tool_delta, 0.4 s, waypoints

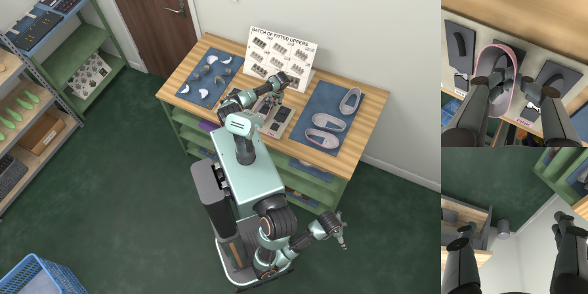R 317 1560 430, 35 93 12, -7 -10 99, 126, tips 0 -75 146, 12 74 147, -12 74 147. L 74 1667 1216, -22 97 7, 94 23 -25, 0, tips 0 7 145, 12 -5 146, -12 -7 146. Base. Camera 1726, -12 86 49, 99 14 0

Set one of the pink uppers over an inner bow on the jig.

R500500500 L500500500500500500503t500504500i500496500m500496500 B500500500
